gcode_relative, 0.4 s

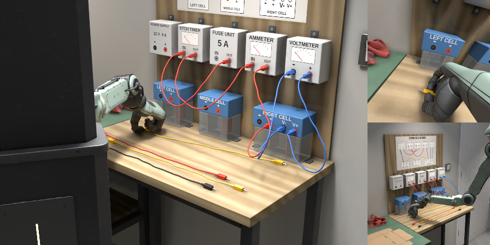R 634 -349 -2, 35 12 -93, 33 -94 0, 0, tips 23 43 128, 26 68 131, 8 52 83, -14 49 74. Base. Camera -955 -41 592, 91 -26 -33, -27 -96 0

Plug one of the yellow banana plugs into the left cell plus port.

G91 G1 X29.4 Y27.3 Z53.2 A1.6 B-0.3 C-8.9 S0.4
M100 (thumb) -0.3 -7.1 3.9
M100 (index) -1.3 6.4 4.2
M100 (middle) 0.0 0.1 -4.0
M100 (ring) 0.0 1.6 -4.8
